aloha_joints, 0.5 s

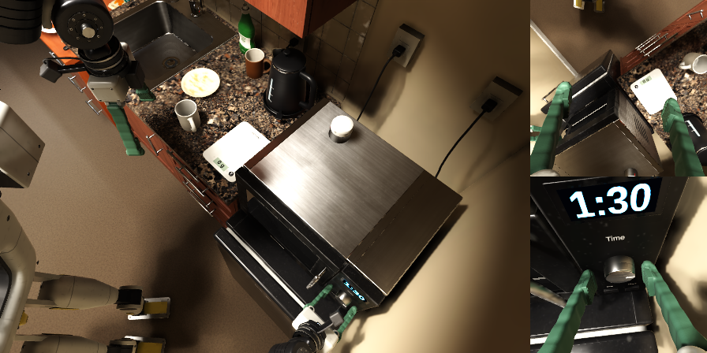R joints 90 5 -77 45 -30 -10 -116, 834 42 1004, 59 53 -61, 71 -71 7, 64. L joints 15 144 36 120 -72 56 150, 374 351 1378, 0 0 -100, 0 100 0, 124. Torso joints 526. Camera 629 -47 1912, 1 46 -89, 100 0 1
[0.253, 2.513, 0.623, 2.088, -1.263, 0.979, 2.621, 1.00, 1.563, 0.082, -1.343, 0.787, -0.521, -0.166, -2.024, 0.52, 0.526]

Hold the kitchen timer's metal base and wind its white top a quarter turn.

[0.213, 2.439, 0.575, 2.189, -1.179, 0.726, 2.489, 0.91, 1.576, 0.197, -1.316, 1.093, -0.722, -0.408, -1.918, 0.52, 0.526]
